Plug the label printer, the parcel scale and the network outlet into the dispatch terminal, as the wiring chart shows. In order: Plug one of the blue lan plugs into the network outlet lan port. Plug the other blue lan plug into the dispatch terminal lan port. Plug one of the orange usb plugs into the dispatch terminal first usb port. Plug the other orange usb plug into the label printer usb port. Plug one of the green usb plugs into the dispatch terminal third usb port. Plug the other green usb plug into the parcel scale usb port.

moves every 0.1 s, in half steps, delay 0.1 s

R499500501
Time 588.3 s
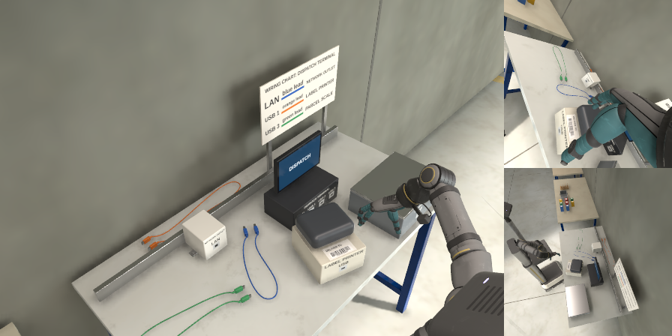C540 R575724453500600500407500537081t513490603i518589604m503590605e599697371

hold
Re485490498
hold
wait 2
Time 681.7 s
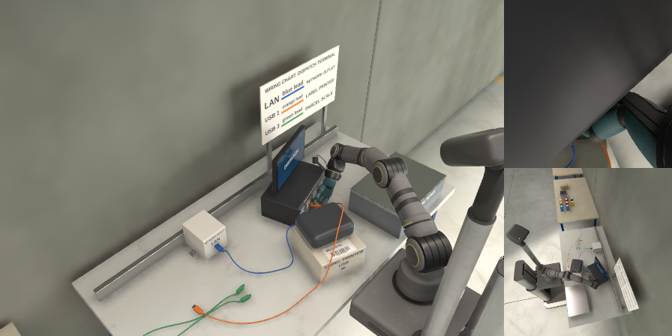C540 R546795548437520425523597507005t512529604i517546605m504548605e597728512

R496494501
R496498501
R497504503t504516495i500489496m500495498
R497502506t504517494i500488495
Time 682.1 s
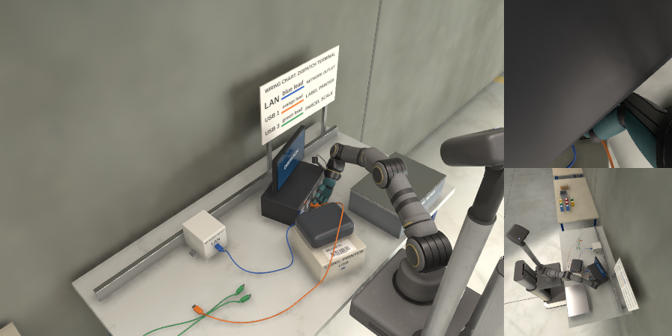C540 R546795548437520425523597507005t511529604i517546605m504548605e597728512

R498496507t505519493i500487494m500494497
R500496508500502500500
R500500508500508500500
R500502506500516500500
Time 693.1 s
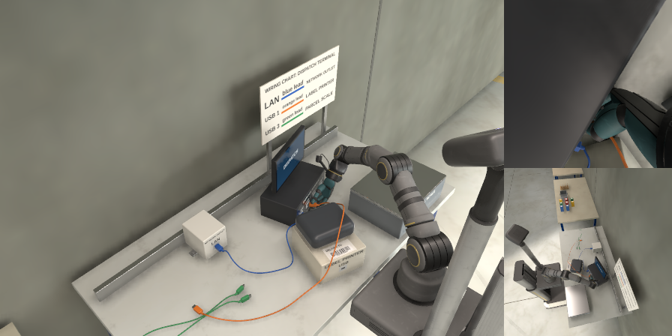C540 R543795550423523440526596503003t506534602i518548605m500550606e598722510

R493496498501500504500t511529484i498478488m504485493
R499498496504498510500t510525487i499480490m505486494
R503500492508494517500t510523489i499482491m505487494
R508502490513494523500t509522490i499483492m504488495
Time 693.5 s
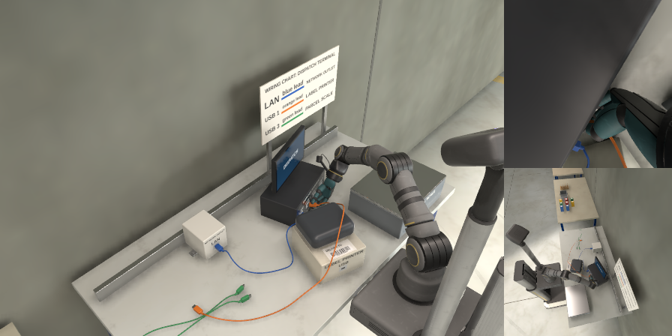C540 R543795549423522440524597504003t507533603i517548605m501550606e598721510

R510502491514494525500t507520491i500483493m501489495e534486499
R516502488512496519500t506520492
R519500488507498513500i503484494m501492497
R519500488t505520492m501493497
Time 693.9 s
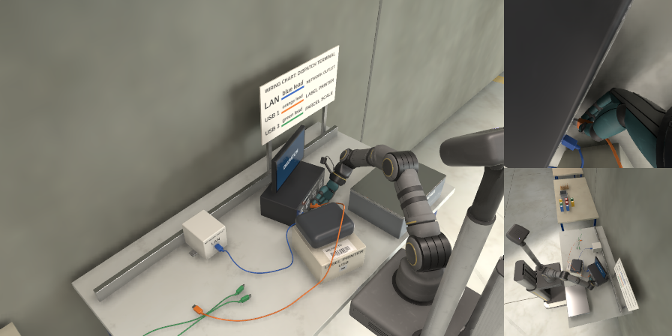C540 R545795548422516439511599512004t508531604i515547605m503548606e604719509

R519498491501500504500i502486494
R517494492498496504500t505520492i500488495
R516490494497494506500
R513486496494490508500t505520492i499489495
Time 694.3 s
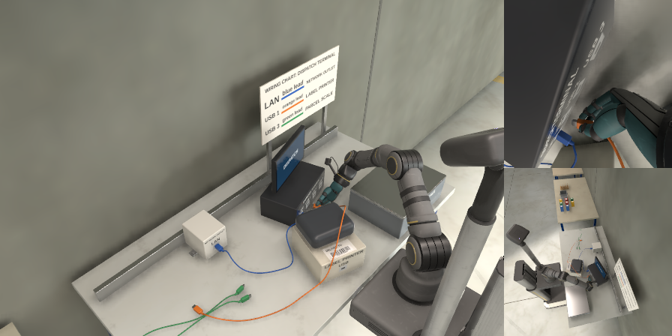C540 R548794546423514438509599512004t508531604i518546605m503549606e606717509

R510486496492490510500
hold
R504494499
hold
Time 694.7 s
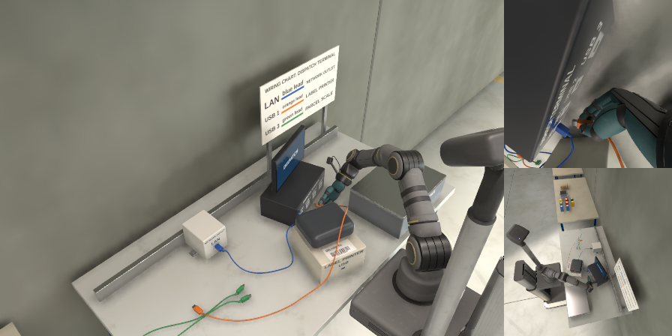C540 R550793546425509435504600509004t508531604i517547605m503549606e607719510

hold
hold
R494502500500506492500
R490504501501514483500
R484506501500520476500
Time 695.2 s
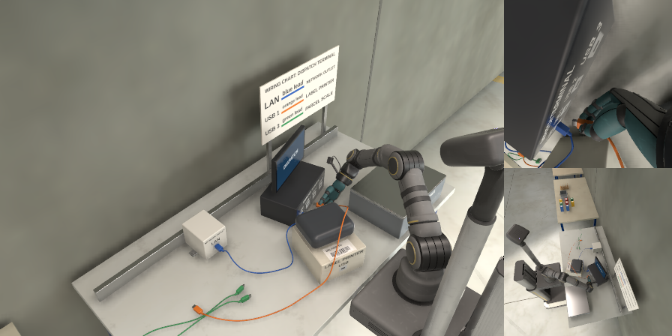C540 R549793546424510436506599509004t508531604i517547605m503549606e606718509

R484506501500522473500
R483508499498524472500
R483508502500522473500
R486508502500516479500
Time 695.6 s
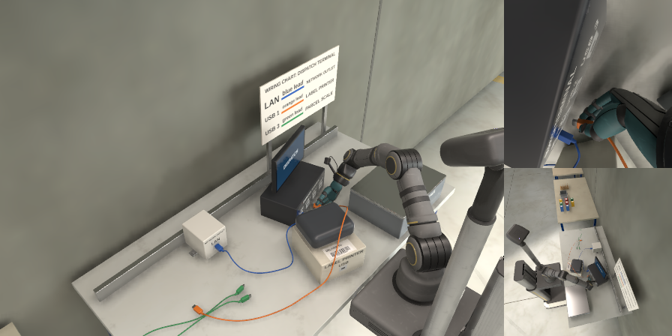C540 R547794546419521445521598507004t508531604i517547605m503549606e603714506

R487506504
R491500502t504520492m500493497
R494494503
R497498503
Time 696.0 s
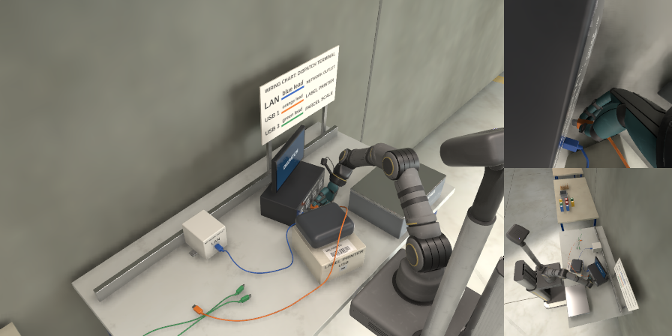C540 R545795546418527449528596505004t508531604i517547605m503549606e601714506

R497504503
R497502503
R497494503
R497496503
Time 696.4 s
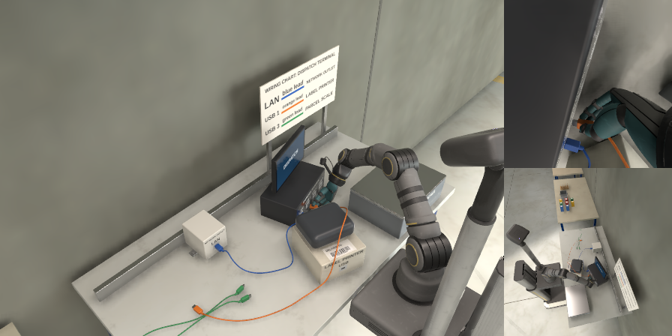C540 R544795547418527449528596505004t507531603i517547605m503549606e601714506

R497504503
R498504504
R501498507500502500500
R502494509500504500500
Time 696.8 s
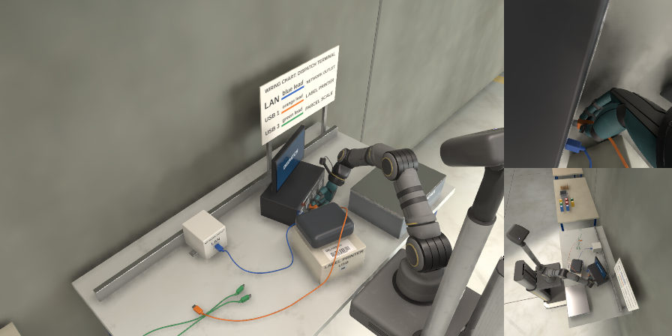C540 R544796547418527449528596505004t507531603i517547605m503550606e600715506

R502498509500508500500
R500500503500516500500
R497500497500522500500
R496500490500530500500
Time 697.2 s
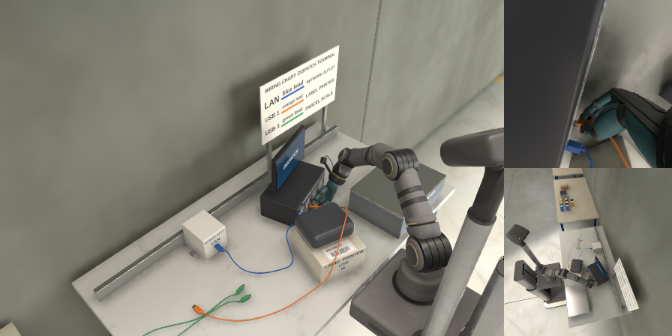C540 R544795548416527453529596504004t506532603i517547605m503550606e601713505

R495500488500530500500
R495500491500518500500
R493498498500504500500
hold
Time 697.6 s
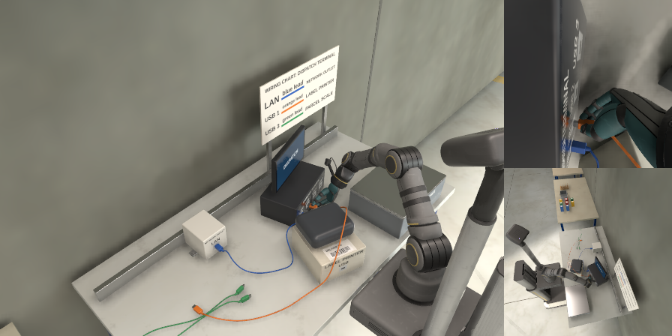C540 R544795547410527465529596500004t506532603i517547605m503550607e602710503

Rt507520492m501491496
hold
hold
R491498502500496500500t509529485i499482491m501487494
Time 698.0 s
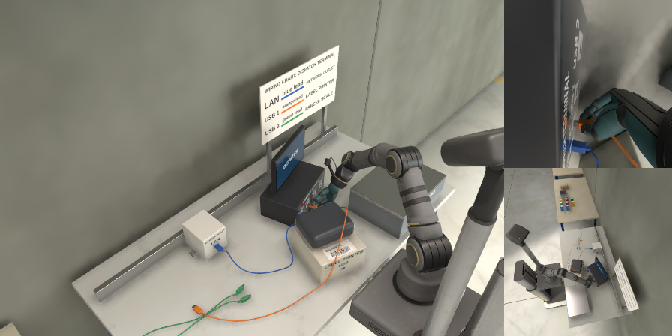C540 R544795547411527463529596500004t506533603i517547605m503551607e602710503

R490494504500494500500t511536476i499476486m501483491
R488494505499494499500t512537475
R486492505496498496500i496477488m502482491
R484492504495502491500i497476487m504483492
